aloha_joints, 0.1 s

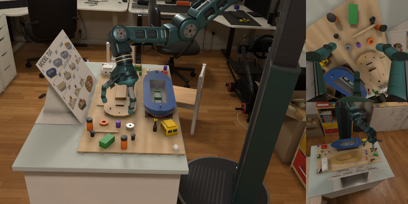R joints -40 47 48 34 -98 82, 461 381 141, 11 -4 -99, 77 -63 11, 110, tips 0 -66 153, 54 31 153, -54 31 153. Torso joints 748. Base. Camera 105 1292 716, 21 -84 -51, -96 -28 6
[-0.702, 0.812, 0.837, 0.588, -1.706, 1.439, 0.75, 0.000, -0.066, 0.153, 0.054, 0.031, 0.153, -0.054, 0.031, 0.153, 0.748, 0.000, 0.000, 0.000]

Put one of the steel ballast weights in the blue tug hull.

[-0.674, 0.656, 1.030, 0.615, -1.576, 1.652, 0.70, 0.000, -0.062, 0.153, 0.051, 0.029, 0.153, -0.051, 0.029, 0.153, 0.748, 0.000, 0.000, 0.000]
